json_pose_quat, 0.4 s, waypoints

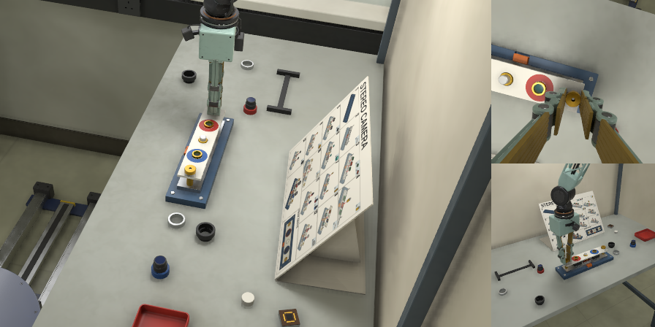R 641 435 893, 0 0 -100, -13 99 0, 25. Base. Camera 889 -829 1851, -9 74 -67, 98 19 8
{"arm": {"position": [0.641, 0.435, 0.893], "rotation": [0.001, 0.066, -0.998, 0.002], "gripper": 0.025}, "base": [0.000, 0.000, 0.000]}

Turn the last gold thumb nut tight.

{"arm": {"position": [0.641, 0.435, 0.895], "rotation": [0.001, -0.266, -0.964, 0.002], "gripper": 0.000}}
